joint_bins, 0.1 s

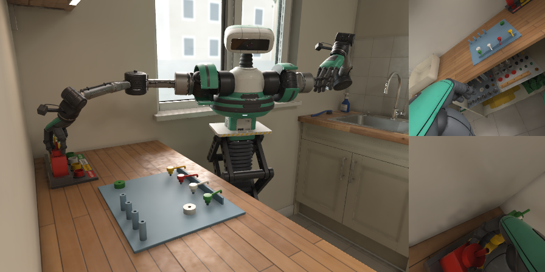R joints 55 94 -59 61 59 -91 101, 245 -804 127, 0 -1 -100, -66 -75 0, 29, tips 9 25 123, 24 68 125, 7 70 125, -10 43 56, -22 42 51. L joints 113 91 -70 129 127 -84 -15, 299 236 337, 0 0 -100, -46 89 0, 96, tips 15 12 123, 21 -106 124, 4 -106 125, -13 -107 122, -28 -104 102. Torso joints 299. Base. Camera 1295 -510 438, -94 23 -26, 23 97 0

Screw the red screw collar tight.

128 128 128 128 128 128 128 80 129 127 128 128 130 128 128 128 128 128 128 128 128 128 128 128 128 128 128 128 128 128 255 128 128 128 128 128 128 128 128 128 128 128 128 128 128 128 128 128 128 128
